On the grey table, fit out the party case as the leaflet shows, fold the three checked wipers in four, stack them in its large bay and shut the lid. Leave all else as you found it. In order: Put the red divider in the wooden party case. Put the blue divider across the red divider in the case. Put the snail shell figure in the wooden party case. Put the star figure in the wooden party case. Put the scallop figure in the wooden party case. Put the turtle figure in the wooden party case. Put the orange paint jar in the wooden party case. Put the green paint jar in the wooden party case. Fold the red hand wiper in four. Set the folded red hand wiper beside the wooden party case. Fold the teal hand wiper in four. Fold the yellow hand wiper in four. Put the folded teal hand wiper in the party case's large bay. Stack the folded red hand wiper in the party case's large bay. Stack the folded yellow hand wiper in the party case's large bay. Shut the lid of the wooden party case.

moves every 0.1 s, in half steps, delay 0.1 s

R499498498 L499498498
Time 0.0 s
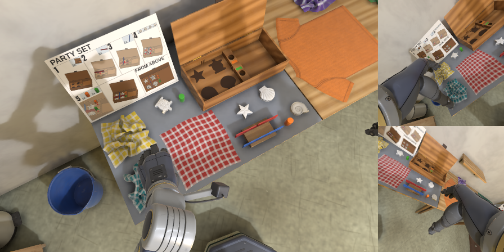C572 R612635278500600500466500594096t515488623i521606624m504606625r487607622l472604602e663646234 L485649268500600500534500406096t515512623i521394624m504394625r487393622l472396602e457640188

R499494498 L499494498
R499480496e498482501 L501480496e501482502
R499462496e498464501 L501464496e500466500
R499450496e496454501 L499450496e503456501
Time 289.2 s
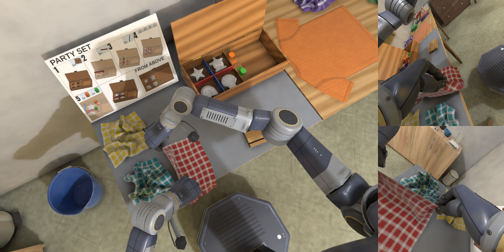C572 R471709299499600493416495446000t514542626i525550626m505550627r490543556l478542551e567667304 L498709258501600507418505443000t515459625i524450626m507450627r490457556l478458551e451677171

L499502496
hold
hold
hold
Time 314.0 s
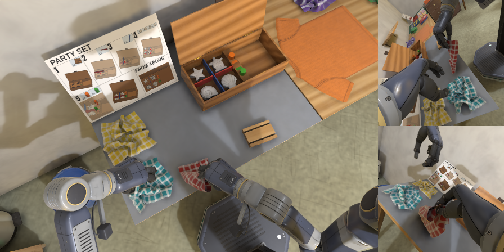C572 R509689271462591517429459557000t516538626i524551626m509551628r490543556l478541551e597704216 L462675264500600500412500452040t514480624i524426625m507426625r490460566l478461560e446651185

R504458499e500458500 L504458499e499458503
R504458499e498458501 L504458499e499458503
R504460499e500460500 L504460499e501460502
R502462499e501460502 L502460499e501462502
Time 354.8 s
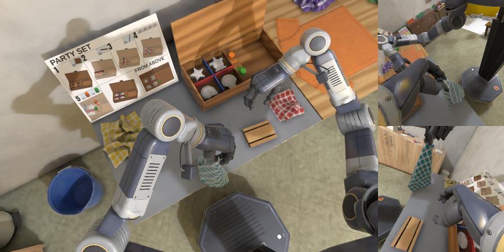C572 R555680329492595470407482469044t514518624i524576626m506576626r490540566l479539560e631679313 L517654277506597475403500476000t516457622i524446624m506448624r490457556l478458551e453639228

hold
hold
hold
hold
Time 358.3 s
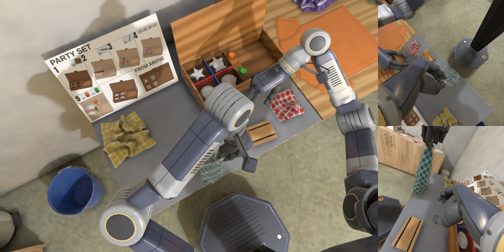C572 R555680329492595470407482469044t514518624i524576626m506576626r490540566l479539560e631678313 L520655280458587475414453479000t516456622i524446624m506448624r490457556l478458551e467629243

hold
hold
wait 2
L501498497498502494500
L501498497496506487500
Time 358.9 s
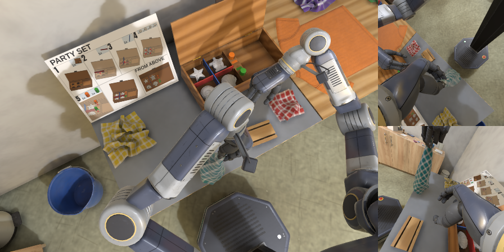C572 R555680329492595470407482469044t514518624i524576626m506576626r490540566l479539560e631678313 L521655280458588475414453479000t516456622i524446624m506448624r490457556l478458551e467629243

L501498497496512480500
L503498497494514475500e490526501
L503500497491516473500e491518497
L503498497491516473500
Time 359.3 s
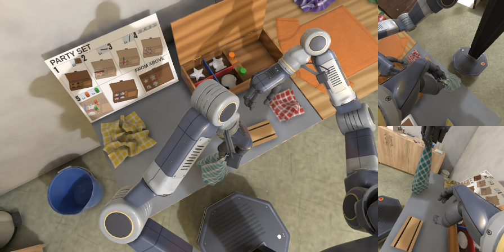C572 R555680329492595470407482469044t514518624i524576626m506576626r490540566l479539560e631678313 L522655280473593474405470491000t516456622i524446624m506448624r490457556l478458551e465634243

L505498496493516473500
L505498496493516471500
L503500497491516471500
L504500499491516473500e501532508
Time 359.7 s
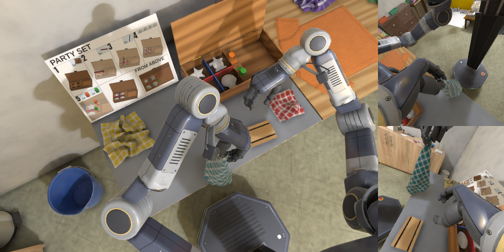C572 R555680329492595470407482469044t514518624i524576626m506576626r490540566l479539560e631678313 L523655280488595472401488502000t516457622i524446624m506448624r490457556l478458551e464640244

L505500496493516473500
L505500496493514473500
L503500497491514473500
L504500499491516473500e507528510
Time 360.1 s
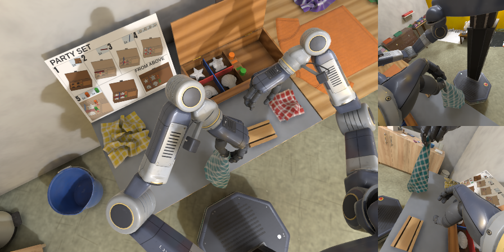C572 R555680329492595470407482469044t514518624i524576626m506576626r490540566l479539560e631678313 L525655280504594467401509514000t516457622i524446624m506448624r490457556l478458551e464647246

L506500498491516473500e507518508
L506500498493516473500e503510503
L504500499493516473500e503502503
L504500499491516473500e503488501
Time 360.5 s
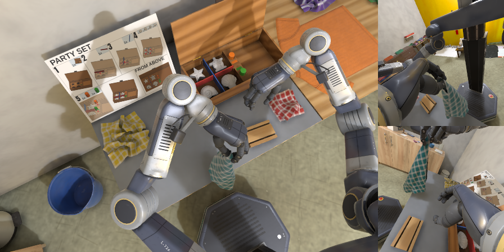C572 R555680329492595470407482469044t514518624i524576626m506576626r490540566l479539560e631679313 L527655280518590460408530525000t516457622i524446624m506448624r490457556l478458551e465651248

L505502496491516473500e503476501
L506502498493514473500e501466496
L505502496496510480500
L503500495497504490500e503496503
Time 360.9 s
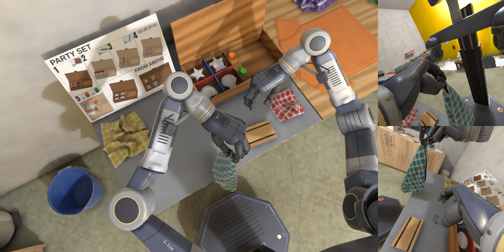C572 R555680329492595470407482469044t514518624i524576626m506576626r490540566l479539560e631678313 L528655280531583453419549532000t516457622i524446624m506448624r490457556l478458551e466647247

hold
hold
hold
hold
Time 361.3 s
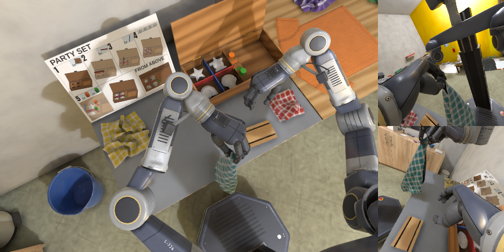C572 R555680329492595470407482469044t514518624i524576626m506576626r490540566l479539560e631678313 L528655279532581451420551532000t516457622i524446624m506448624r490457556l478458551e466646247

hold
hold
hold
hold
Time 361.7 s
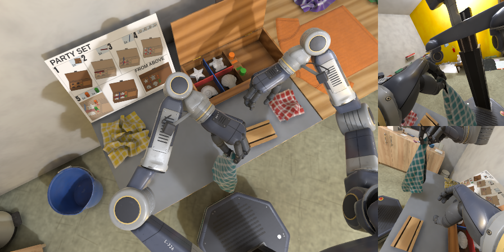C572 R555680329492595470407482469044t514518624i524576626m506576626r490540566l479539560e631678313 L528655279532581451420551532000t516457622i524446624m506448624r490457556l478458551e466646247

hold
hold
hold
hold
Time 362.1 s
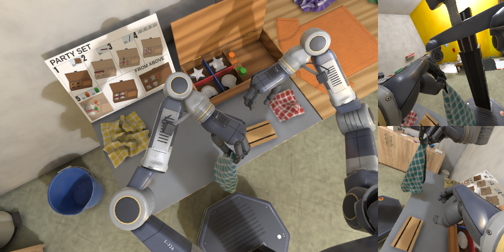C572 R555680329492595470407482469044t514518624i524576626m506576626r490540566l479539560e631678313 L528655279532581451420551532000t516457622i524446624m506448624r490457556l478458551e466646247

hold
hold
hold
hold
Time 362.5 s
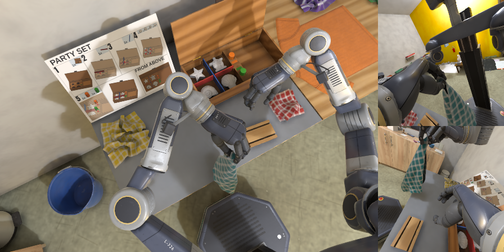C572 R555680329492595470407482469044t514518624i524576626m506576626r490540566l479539560e631678313 L528655279532581451420551532000t516457622i524446624m506448624r490457556l478458551e466646247

hold
hold
hold
hold
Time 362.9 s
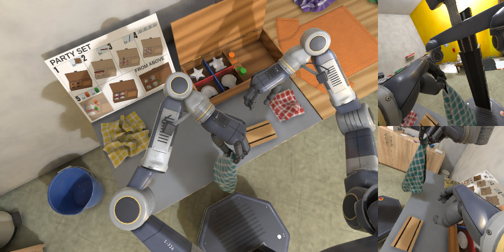C572 R555680329492595470407482469044t514518624i524576626m506576626r490540566l479539560e631678313 L528655279532581451420551532000t516457622i524446624m506448624r490457556l478458551e466646247

hold
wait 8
Rm500499500
R494502494496502499500
R488504489487506498500t501502500i500498500
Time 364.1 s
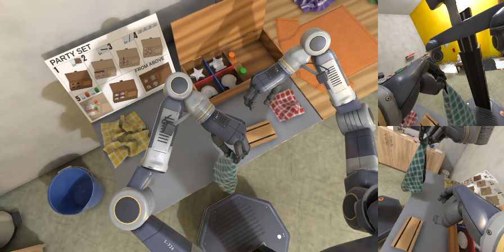C572 R555680329492595470407482469043t514518624i524576626m506576626r490540566l479539560e631678313 L528655279532581451420551532000t516457622i524446624m506448624r490457556l478458551e466646247

R482508483480512498500t501501500i500499500
R477510480476516497500m500499500
R474510479472518498500t500505499i500497499m500496499r500500499l500500499
R474512477472518496500t500502500i500498500m500497500r501500500l501500500
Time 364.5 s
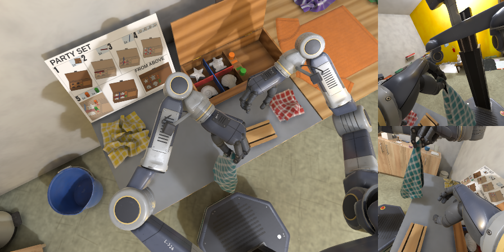C572 R552682326491590458404480479041t515519624i524575626m506575626r490540566l479539560e629682313 L528655279532581451420551532000t516457622i524446624m506448624r490457556l478458551e466646247

R474512477472518496500t500504500i500497500m500498500r500500499e497522490
R474512477472516498500t500501500i500499500m500499500r500500501
R476512478472518498500t500503499i500498499m500497499r499500500
R476512478472518498500t500499500i500499500m500499500
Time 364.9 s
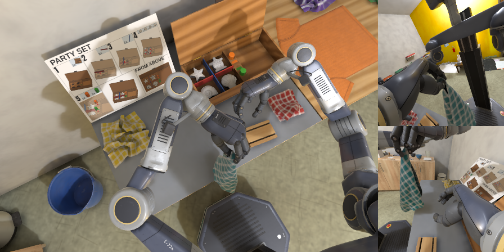C572 R546684321486579441402480496035t515522624i524572625m506572625r490540566l479539560e629687310 L528655279532581451420551532000t516457622i524446624m506448624r490457556l478458551e466646247

R474512479473518496500t500503500i500498500m500498500r500500499l500500499
R474512477473516496500t500501501r501500500l499500500
R476512476472516498500t500503500i500499500m500498500r501500500
R476514476472518498500t500501500i500499500r500500501
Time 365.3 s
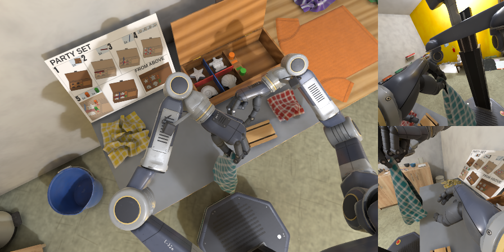C572 R540686316479566428402483513030t515524624i524570625m506570625r490540566l479539559e628694306 L528655279532581451420551532000t516457622i524446624m506448624r490457556l478458551e466646247

R476514476472518496500t500503500i500498500m500498500r499500500l501500500
R476512476472518496500t499501500e503528478
R478512476472518498500t500503500m500498500e505528477
R477514474474518498500t499500500i500499500m500499500
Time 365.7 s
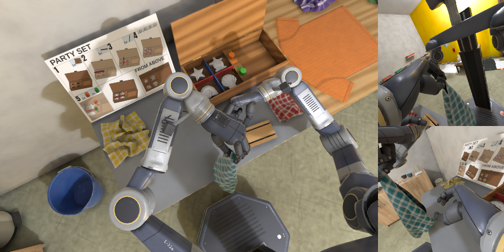C572 R534689310469548418405491531026t515527624i523568625m506568625r490540566l479539560e629703300 L528656279532581451420551532000t516457622i524446624m506448624r490457556l478458551e466646247

R478516469475518500500t500503500i500499500m500498500
R481516466474518504500t500499500m500499500
R485516465477518505500t500499500
R487514464480516504500m500501500
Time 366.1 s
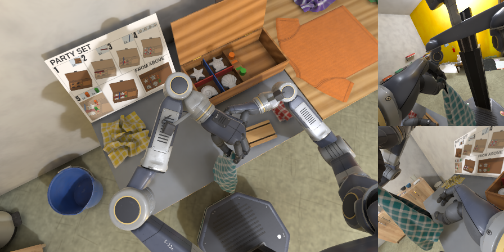C572 R529692305459533415410497543023t515528624i523567625m506566625r490540566l479539560e629710293 L528655279532581451420551532000t516457622i524446624m506448624r490457556l478458551e466646247

R491510471487512504500
R494506481490508503500
hold
R499500496
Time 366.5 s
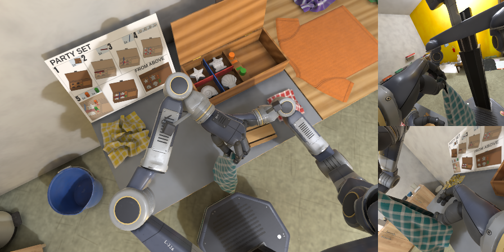C572 R526694299450521416414500551025t515527624i523567625m506567625r490540566l479539560e629717283 L528655279532581451420551532000t516457622i524446624m506448624r490457556l478458551e466646247

hold
hold
R497500490
R491502486
R489504480
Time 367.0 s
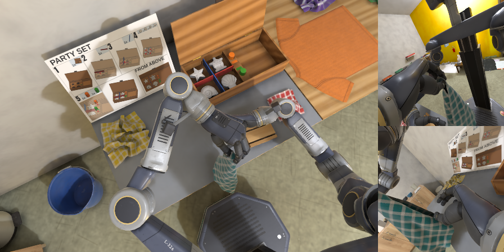C572 R526694298450521416414500552025t515527624i523567625m506567625r490540566l479539560e629718283 L528655279532581451420551532000t516457622i524446624m506448624r490457556l478458551e466646247

R489504478
R489504478
R489502478
R489502478
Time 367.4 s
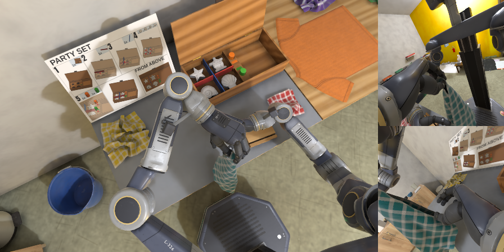C572 R524695294450521416414500552025t515527624i523567625m506567625r490540566l479539560e628719281 L528655279532581451420551532000t516457622i524446624m506448624r490457556l478458551e466646247

R489504478
R489504480e499502496
R490504482e501500497
R490504482
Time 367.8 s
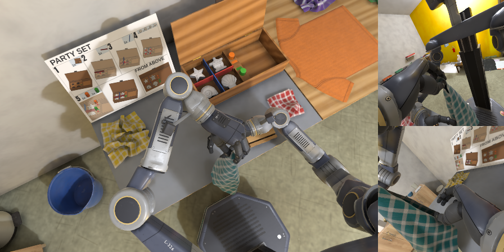C572 R521696290450521416414500551025t515527624i523567625m506567625r490540566l479539560e627720279 L528655279532581451420551532000t516457622i524446624m506448624r490457556l478458551e466646247

R492504482
R493502485
R494500489
R498500492
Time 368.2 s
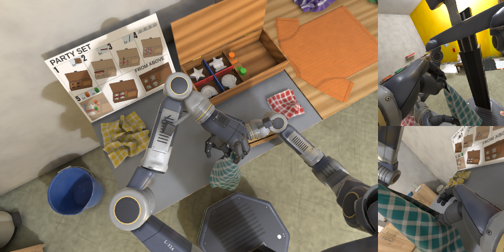C572 R519697287450521416414500552025t515527624i523567625m506567625r490540566l479539560e627721278 L528655279532581451420551532000t516457622i524446624m506448624r490457556l478458551e466646247

hold
hold
hold
hold
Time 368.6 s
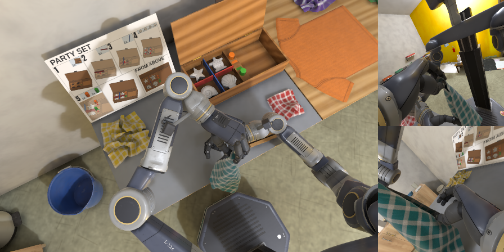C572 R519697286450521416414500551025t515527624i523567625m506567625r490540566l479539560e627721277 L528655279532581451420551532000t516457622i524446624m506448624r490457556l478458551e466646247

hold
hold
hold
hold
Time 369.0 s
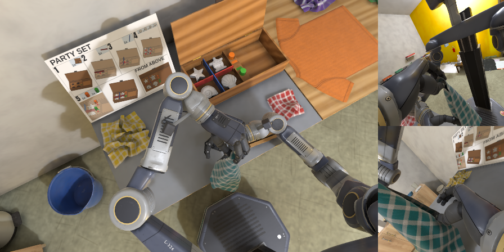C572 R519697286450521416414500552025t515527624i523567625m506567625r490540566l479539560e627721277 L528655279532581451420551532000t516457622i524446624m506448624r490457556l478458551e466646247

hold
R497500497
R495500497
R493500498
R492500501
R492502501
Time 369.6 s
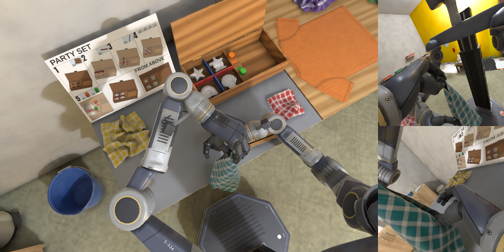C572 R517697286450521416414500551025t515527624i523567625m506567625r490540566l479539560e626720278 L528655279532581451420551532000t516457622i524446624m506448624r490457556l478458551e466646247

R492502501
R494502502
R497502503
R497500503
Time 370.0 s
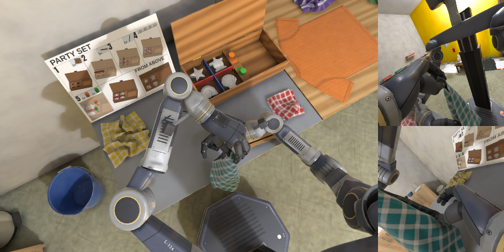C572 R516698287450521416414500551025t515527624i523567625m506567625r490540566l479539560e625720279 L528655279532581451420551532000t516457622i524446624m506448624r490457556l478458551e466646247

R497500503
hold
hold
hold
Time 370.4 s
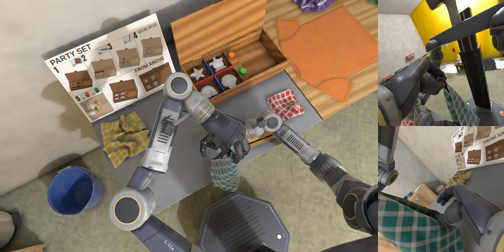C572 R515698288450521416414500551025t515527624i523567625m506567625r490540566l479539560e625720280 L528655279532581451420551532000t516457622i524446624m506448624r490457556l478458551e466646247

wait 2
R491498484
R482498470
R476496459
R476492457
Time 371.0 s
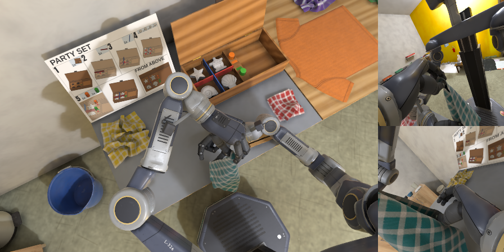C572 R513698284450521416414500551025t515527624i523567625m506567625r490540566l479539560e624720280 L528655279532581451420551532000t516457622i524446624m506448624r490457556l478458551e466646247

R480492464
R487494473
R493496485e499498504
R498498494e502496506
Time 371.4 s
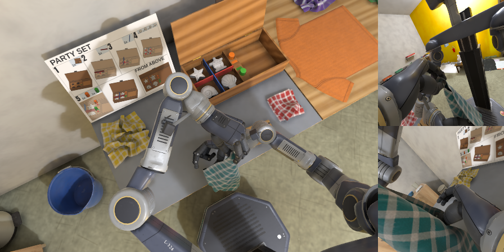C572 R508696277450521416414500551025t515527624i523567625m506567625r490540566l479539560e622721279 L528655279532581451420551532000t516457622i524446624m506448624r490457556l478458551e466646247

Re501498504
hold
hold
R501498497
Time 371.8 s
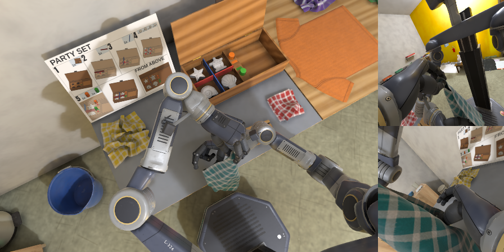C572 R508697277450521416414500552025t515527624i523567625m506567625r490540566l479539560e622721279 L528656279532581451420551532000t516457622i524446624m506448624r490457556l478458551e466646247

hold
hold
hold
hold
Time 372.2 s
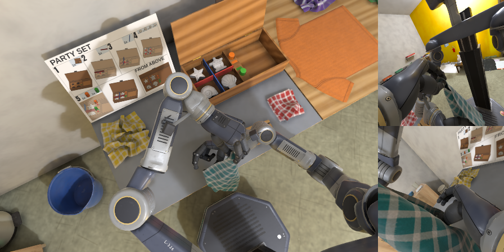C572 R508696277450521416414500552025t515527624i523567625m506567625r490540566l479539560e622721279 L528655279532581451420551532000t516457622i524446624m506448624r490457556l478458551e466646247

hold
hold
hold
hold
R499500496500486500500
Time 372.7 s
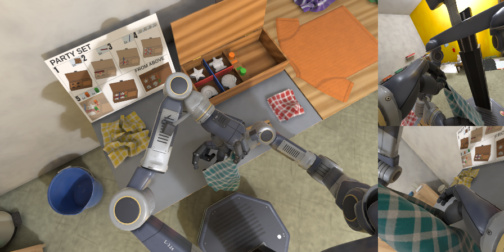C572 R508696277450521416414500552025t515527624i523567625m506567625r490540566l479539560e622721279 L528655279532581451420551532000t516457622i524446624m506448624r490457556l478458551e466646247

R496502493500472500500
R496500493500466500500
R496498493500466500500
R498498492500466500500
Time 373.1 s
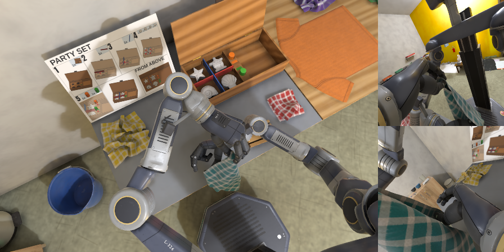C572 R508697276467521408406500533025t515527624i523567625m506567625r490540566l479539560e618717287 L528656279532581451420551532000t516457622i524446624m506448624r490457556l478458551e466646247

R497500490500466500500
R497500490500466500500
R497500490500466500500
R497498490500466500500e452462534
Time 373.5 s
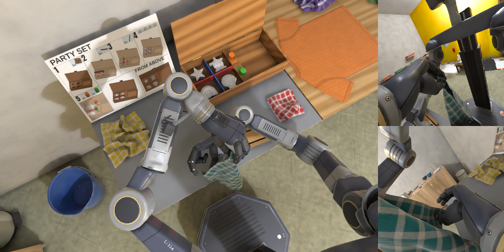C572 R508697274492521403400500508025t515527624i523567625m506567625r490540566l479539560e610711295 L528655279532581451420551532000t516457622i524446624m506448624r490457556l478458551e466646247

R499500490500466500500
R499500490500466500500
R498500488500466500500
R498498488500466500500
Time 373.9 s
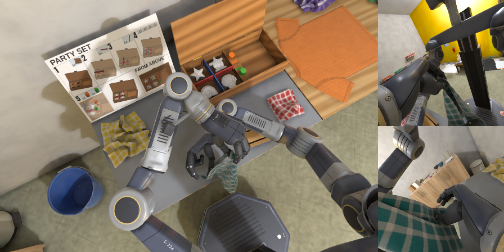C572 R509697272518521404402500482025t515527624i523567625m506567625r490540566l479539560e599703301 L528655279532581451420551532000t516457622i524446624m506448624r490457556l478458551e466646247

R501498489500468500500
R502498493500480500500
hold
hold
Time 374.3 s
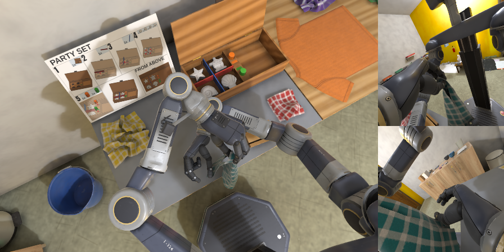C572 R509697271535520409407500464025t515527624i523567625m506567625r490540566l479539560e588697302 L528655279532581451420551532000t516457622i524446624m506448624r490457556l478458551e466646247

hold
R501500497
hold
hold
